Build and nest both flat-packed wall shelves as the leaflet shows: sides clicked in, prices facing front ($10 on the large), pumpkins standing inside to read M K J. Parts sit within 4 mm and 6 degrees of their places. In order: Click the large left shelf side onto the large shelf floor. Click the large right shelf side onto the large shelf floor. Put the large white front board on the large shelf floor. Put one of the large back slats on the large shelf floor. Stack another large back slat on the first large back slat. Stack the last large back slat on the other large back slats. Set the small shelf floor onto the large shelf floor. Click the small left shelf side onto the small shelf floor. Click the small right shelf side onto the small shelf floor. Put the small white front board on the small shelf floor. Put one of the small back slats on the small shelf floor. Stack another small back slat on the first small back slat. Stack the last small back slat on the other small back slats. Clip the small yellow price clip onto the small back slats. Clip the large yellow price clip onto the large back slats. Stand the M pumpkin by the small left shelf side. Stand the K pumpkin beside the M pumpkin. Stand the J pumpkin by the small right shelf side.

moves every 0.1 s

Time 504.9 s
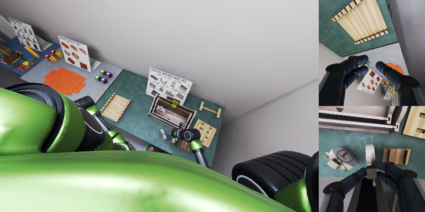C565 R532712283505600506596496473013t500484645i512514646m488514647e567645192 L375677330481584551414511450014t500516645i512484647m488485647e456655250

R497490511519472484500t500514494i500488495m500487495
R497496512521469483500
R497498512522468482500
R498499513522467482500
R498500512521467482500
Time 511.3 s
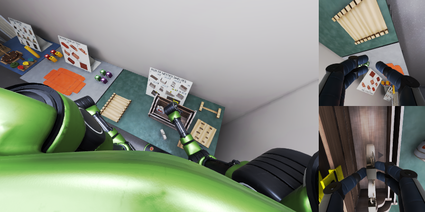C565 R527720335500600501457501410012t500484645i512513646m488513646e554655240 L375677330481584551414511450014t500516645i512484647m488485647e456655249

R500500500502501501500
hold
R501501499
R501502499
hold
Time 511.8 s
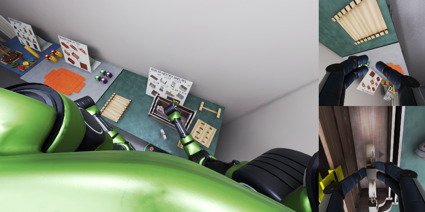C565 R527721335499600503456502410012t500484645i512513646m488513646e554655240 L375677330481584551414511450014t500516645i512484647m488485647e456655249

R500502499
R500501499
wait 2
Rt500510497i500491497m500491497
R501501498t500503499i500497499m500497499
Rt500499500i500501500m500501500
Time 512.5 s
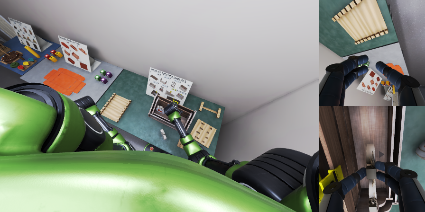C565 R527721336499600503456502410014t500483645i512514646m488514646e554655240 L375677330481584551414511450014t500516645i512484647m488485647e456655250

Rt500498500i500502500m500502500
Rt500497500i500503500m500503500
hold
hold
hold
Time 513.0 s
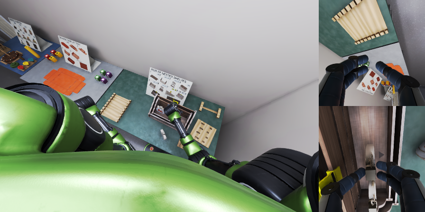C565 R527722335499600503456502410020t500480645i512517646m488517646e554655240 L375677330481584551414511450014t500516645i512484647m488485647e456655249

hold
hold
R500487499
R500474499t500497500i500505500m500506500
R500464497500504504500t500495500i500506500m500507500
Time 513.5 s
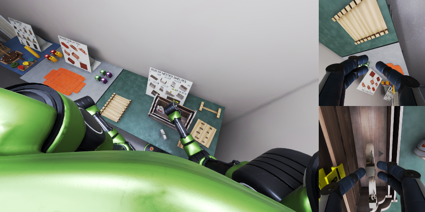C565 R527717335499600503456502410024t500478645i512519646m488519646e554655239 L375677330481584551414511450014t500516645i512484647m488485647e456655249

R500463494500509510500
R500474490500517518500t500498500i500503500
R499487486501524524500
R498497484500529528500
R497501483499531530500
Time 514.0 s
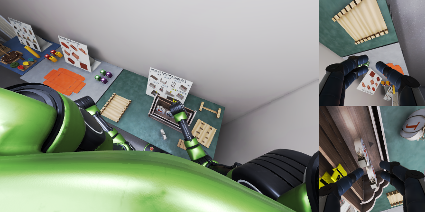C565 R525710331473596507434487426031t500475645i512523646m488524646e557656233 L375677330481584551414511450014t500516645i512484647m488485647e456655249

R497502482498533531500
R497503482498534531500
R496504481497536530500
R495504480495537529500
R495504480494538529500
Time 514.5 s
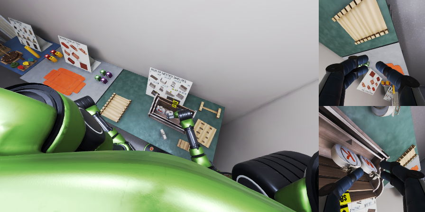C565 R523711325443578525419453464031t500475645i512523646m488524646e560655222 L375677330481584551414511450014t500516645i512484647m488485647e456655250

R495504480492539528500
R494504479491540528500
R493503479489541527500
R493503479487542526500
R493503479486543525500
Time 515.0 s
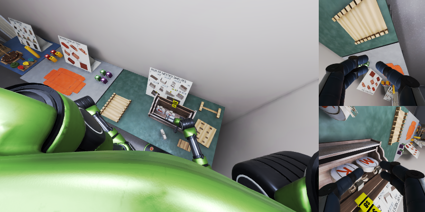C565 R520712317438560551438423516031t500475645i512523646m488524646e562652210 L375677330481584551414511450014t500516645i512484647m488485647e456655250

R493504479484544523500
R493504479482544522500
R492503479481544520500
R492503479480543519500
R491503480478543518500
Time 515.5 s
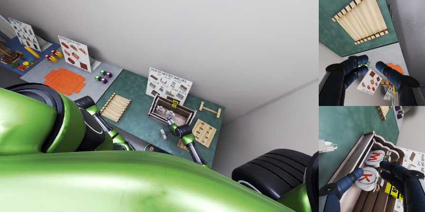C565 R517713310459560568486421560031t500475645i512523646m488524646e568650204 L375677330481584551414511450014t500516645i512484647m488485647e456655250

R492503480476542516500
R491502482475541515500
R491501482474540513500
R491501483474540511500
R492501483473538510500
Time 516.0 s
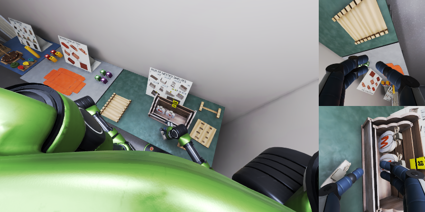C565 R514714303484578561540448576031t500475645i512523646m488524646e571650207 L375677330481584551414511450014t500516645i512484647m488485647e456655250

R492502483472537508500
R493501484471536507500
R493502484470535506500
R493501485470533505500
R493501487471531503500
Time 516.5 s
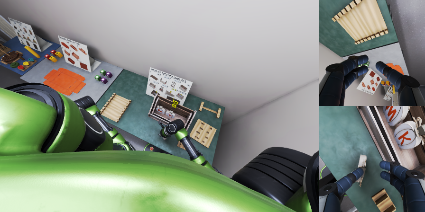C565 R511716296499596529578482560031t500475645i512523646m488524646e568653214 L375677330481584551414511450014t500516645i512484647m488485647e456655250

R494501488472528502500
R495501490476523502500
R496501492482517501500
R498501494489511501500
hold
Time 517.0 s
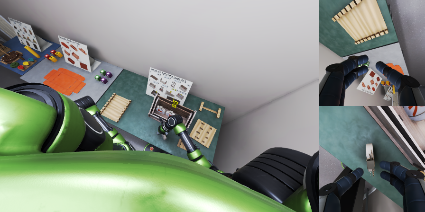C565 R509716292502600502592498540031t500475645i512523646m488524646e563654221 L375677330481584551414511450014t500516645i512484647m488485647e456655250

hold
R501499499499500500500
hold
hold
hold
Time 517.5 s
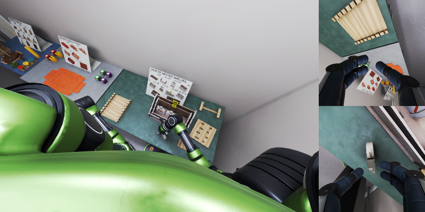C565 R509716292502600500592498539031t500475645i512523646m488524646e563655221 L375677330481584551414511450014t500516645i512484647m488485647e456655250

R500508500
R499516500
R499520500
R500520499
R500519499
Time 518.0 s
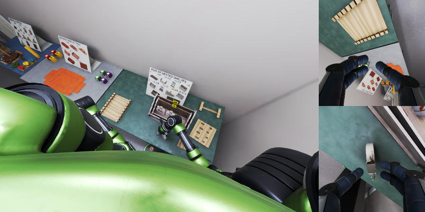C565 R509722292502600500592498539031t500475645i512523646m488524646e562655222 L375677330481584551414511450014t500516645i512484647m488485647e456655250

R500517499
R500512499
hold
hold
Rt500503500i500497500m500496500
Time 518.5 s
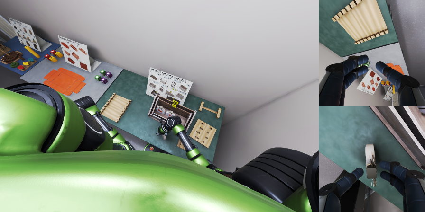C565 R509726292502600500592498539031t500475645i512523646m488524646e562655223 L375677330481584551414511450014t500516645i512484647m488485647e456655250

Rt500504500i500496500m500495500
hold
Rt500504500i500496500m500495500
Rt500504500i500496500m500495500
Rt500504500m500495500
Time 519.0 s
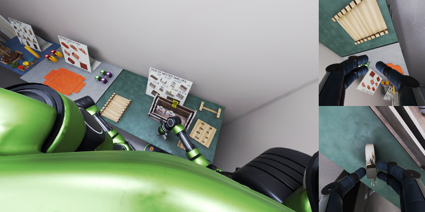C565 R509726292502600500592498539018t500481645i512517646m488516647e562655223 L375677330481584551414511450014t500516645i512484647m488485647e456655250

Rt500504500i500496500m500495500
Rt500501500m500495500
Rt500499501i500496501m500500499
Rt500501500i500501500m500498499
Rt500507498i500497499m500495498
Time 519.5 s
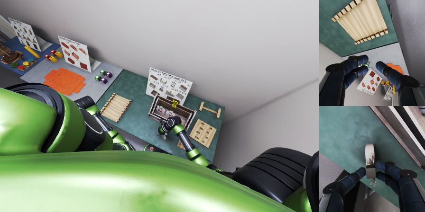C565 R509726292502600500592498539016t500482646i512515647m488514646e562655223 L375677330481584551414511450014t500516645i512484647m488485647e456655250

Rt500514495i500493497m500490497
Rt500517492i500489495m500487495
Rt500515493i500488495
Rm500486495
hold
hold
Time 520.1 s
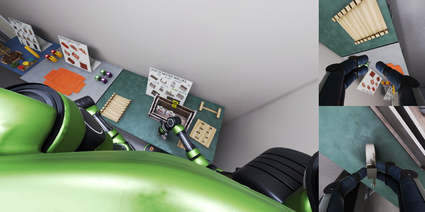C565 R509726292502600500592498539012t500485644i512515646m488514647e562655223 L375677330481584551414511450014t500516645i512484647m488485647e456655250

R500487499
R501474500501500500500
R502458500504497500500
R504451501508494500500
R507459502515487500500
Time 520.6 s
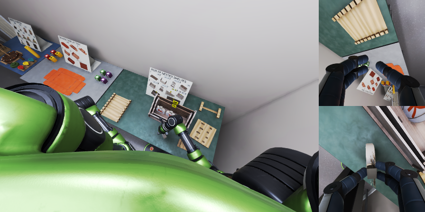C565 R510714293501600506590496543012t500485644i512515646m488514647e563654220 L375677330481584551414511450014t500516645i512484647m488485647e456655250

R511473503521481500500
R513487505526475500500
R515493506528473499500
R515496507529471498500
R516497507529470497500
